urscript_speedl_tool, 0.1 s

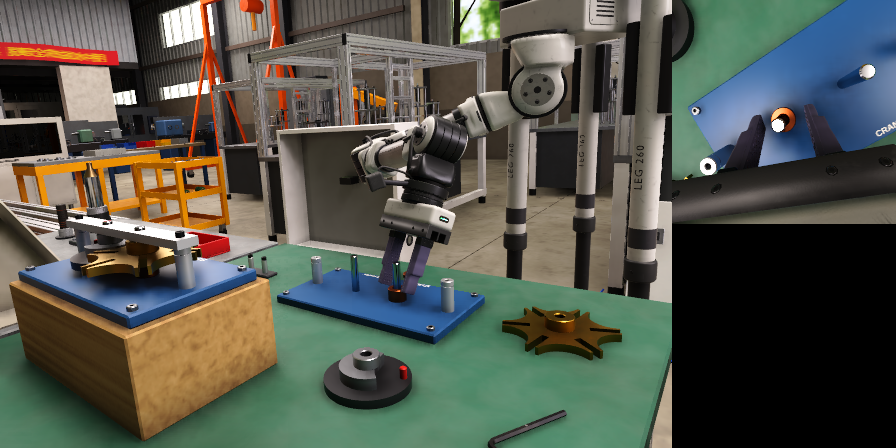R 76 248 693, -36 91 -21, -52 0 86, 46. Base. Camera 1091, -2 22 98, 100 7 0

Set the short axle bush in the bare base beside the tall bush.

speedl(in_tool([0.045, 0.040, -0.173, -0.22, 0.00, 0.47]), a=5)
rq_move(149)
set_base([0.000, 0.000, 0.00])
